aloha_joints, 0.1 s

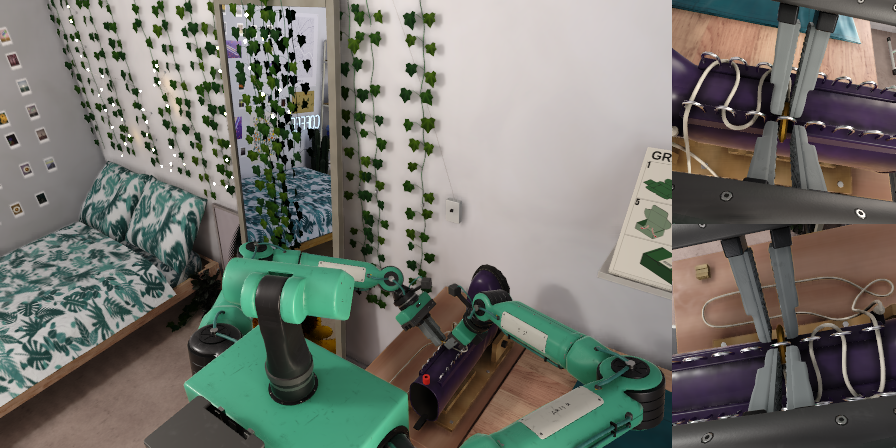R joints 90 27 -102 93 -75 50 -31, 610 13 906, 1 52 -85, 100 -1 0, 6. L joints 82 40 -98 95 -58 43 -55, 609 49 901, -1 -74 -67, -100 1 0, 13. Torso joints 606. Base. Camera -308 -469 1903, 63 58 -51, 63 -77 -10
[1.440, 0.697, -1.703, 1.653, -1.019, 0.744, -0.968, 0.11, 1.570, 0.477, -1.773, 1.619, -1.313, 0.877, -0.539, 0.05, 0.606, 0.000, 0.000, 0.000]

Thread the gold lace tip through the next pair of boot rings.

[1.441, 0.697, -1.702, 1.653, -1.018, 0.745, -0.967, 0.00, 1.570, 0.478, -1.773, 1.619, -1.313, 0.877, -0.539, 0.00, 0.606, 0.000, 0.000, 0.000]
